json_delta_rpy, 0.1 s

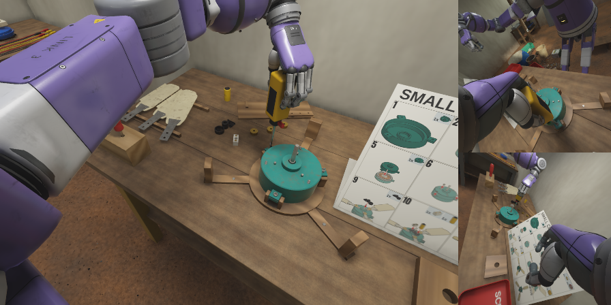R 462 -332 322, 0 0 -100, 61 79 0, 16, tips 17 25 106, 17 69 108, 6 44 74, -10 40 66. L 574 173 221, -2 2 -100, 56 83 1, 36, tips 15 -20 125, 21 -71 126, 4 -71 125, -12 -67 122. Base. Head 32 47. Camera 161 43 491, 58 36 -73, 53 -85 0

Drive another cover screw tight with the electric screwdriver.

{"right": {"grip": 0.17}, "left": {"position": {"x": -0.1, "y": 0.1, "z": 2.8}, "rotation": {"roll": 0.0, "pitch": 0.0, "yaw": 3.2}, "grip": 0.22}}
